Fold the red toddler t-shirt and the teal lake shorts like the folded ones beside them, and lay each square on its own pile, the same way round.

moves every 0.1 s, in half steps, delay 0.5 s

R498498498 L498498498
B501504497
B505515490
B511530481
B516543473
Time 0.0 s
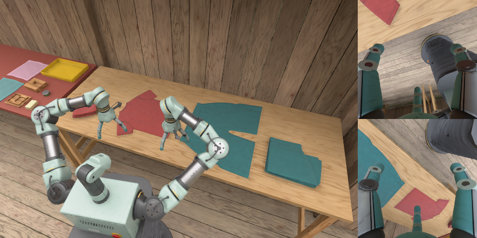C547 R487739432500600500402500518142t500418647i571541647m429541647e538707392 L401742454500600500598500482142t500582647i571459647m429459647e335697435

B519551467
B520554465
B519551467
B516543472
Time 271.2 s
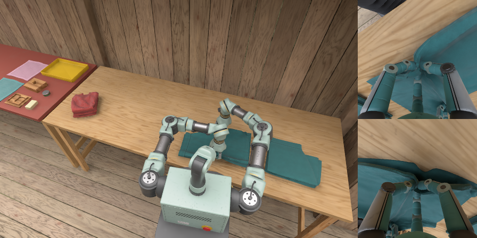C547 R566798491500600500596501471003t500489643i506504641m490504643e603729431 L552798443500600500404500529005t500512643i507497642m489495643e483744458

hold
hold
R498504498 L498504498
R498514498 L498512498
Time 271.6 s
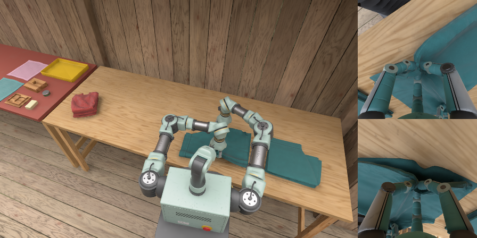C547 R566794491500600500596500471002t500489643i506504641m490504643e602727430 L552795443500600500404500529005t500512643i507497642m489495643e484741458

R498526498 L499520496
R498530500 L499524496
R498530498 L498526498
R500524498 L498524498
R500518498 L496520497
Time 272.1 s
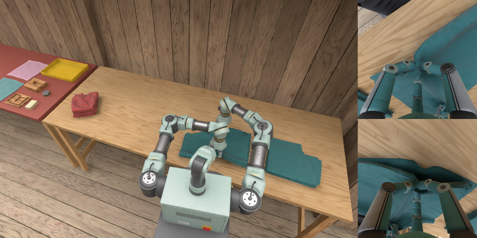C547 R566795491500600501596500471002t500489643i506504641m490504643e602727430 L552795443500600500404500529005t500512643i507497642m489495643e484741458

R500514500 L497516495t500480488
R498510500 L498512498
R498504500 L498506498
R500500500t500514492i485491490m520490487 L498502498
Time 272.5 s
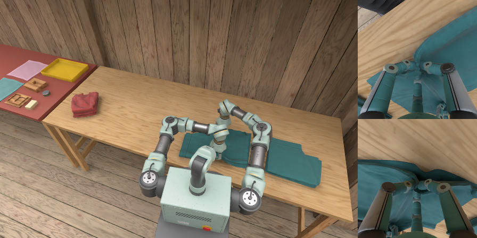C547 R566801491500600500596500471002t500489643i506504641m490504643e602730431 L552800443500600500404500529005t500512643i507497642m489495643e484745458

R502496502t500500499i500500501m504499498
Rt500485503i516509505m488509503
R499496504t500489503i514508506m491508504
R499494504t500481503i522513505m483512503
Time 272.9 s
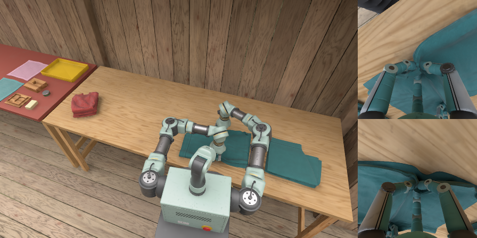C547 R566804491500600500596500471002t500489643i506504641m490504643e602732431 L552803443500600500404500529005t500512643i507497642m489495643e483747458

R499494504t500494501i508505502m493505502 Li476513481
R502490502500494500500t500490500i510506500m490506500
R501488504500488500500t500498500i502501500m498501500
R501482506500482500500t500490500i508505500m491505500
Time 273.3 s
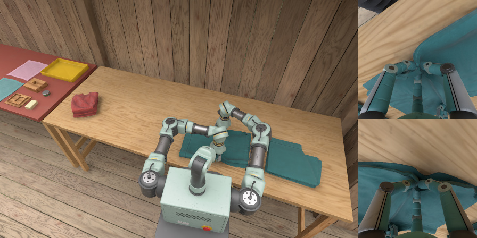C547 R567804492500600501596500471015t500482645i512507644m486507644e602732431 L551803443500600500404500529005t500512643i507497642m490495643e483748458

R501478506500478500500t500497500i503502500m497501500
R501476506500474500500t500489500i509505500m490505500 L498498498
R501478508500474500500t500498500i503501500m497501500
R499482508500474500500t500490500i509505500m491505500
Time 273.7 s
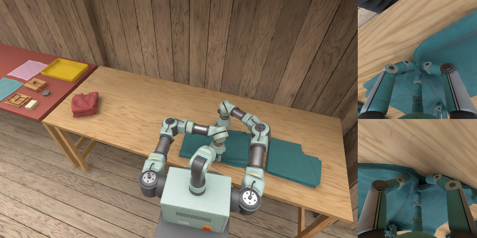C547 R567803493500600501596500473044t500470647i526515647m474515647e601732432 L551803443500600500404500529005t500512643i507497642m490495643e483748458

R499486508500474500500t500497500i503502500m497502500
R501488506500472500500t500489500i509506500m491506500
R501490506500472500500t500498500i502502500m498502500
R501492506500472500500t500490500i509505500m491505500
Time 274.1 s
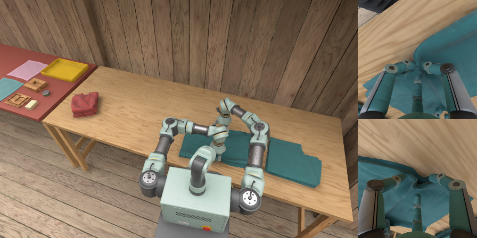C547 R567799495500600501599500487060t500461647i533519647m467519647e600730432 L551803443500600500404500529005t500512643i507497642m490495643e483748458

R501492506500474500500t500497500i503502500m497502500
R501494504500476500500t500490500i509505500m491505500
R500496502500482500500i507504499
R500498500500488500500
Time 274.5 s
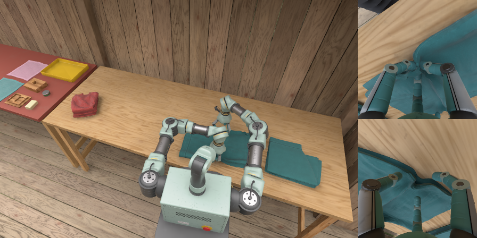C547 R568797497500600500600500504076t500453647i539523647m460523647e598729433 L551803443500600500404500529005t500512643i507497642m490495643e483748458

hold
Ri501500500
hold
hold
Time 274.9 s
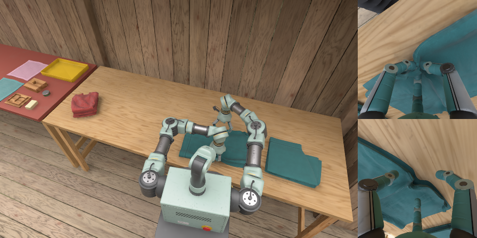C547 R568796498500600500598500521091t500446647i546527647m454527647e596729433 L551803443500600500404500529005t500512643i507497642m490495643e483748458

R499502496
R499508494
R499512494
R499514494
R499516496
R499518494
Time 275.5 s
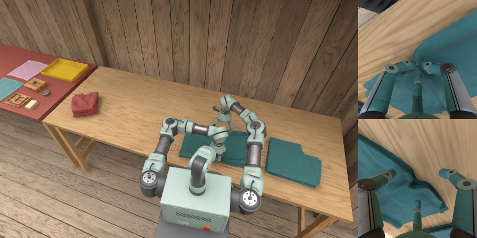C547 R568796499500600500597500524099t500442647i550529647m450529647e595729433 L551803443500600500404500529005t500512643i507497642m490495643e483748458

R499518494
R499516494
R499514496
R499512496
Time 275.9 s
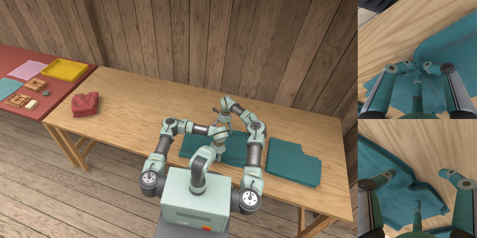C547 R568799498500600500597500524099t500442647i550529647m450529647e596730433 L551803443500600500404500529005t500512643i507497642m490495643e483748458

hold
R499502496
hold
hold
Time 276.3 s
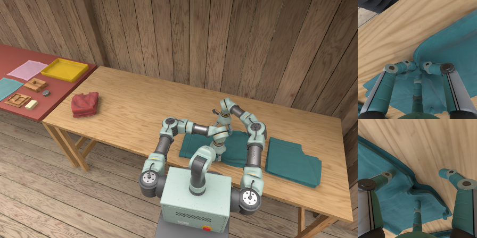C547 R568803498500600500597500524099t500442647i550529647m450529647e597732433 L551803443500600500404500529005t500512643i507497642m490495643e483748458

hold
R498498498
R498502498
R498504498
R499506496
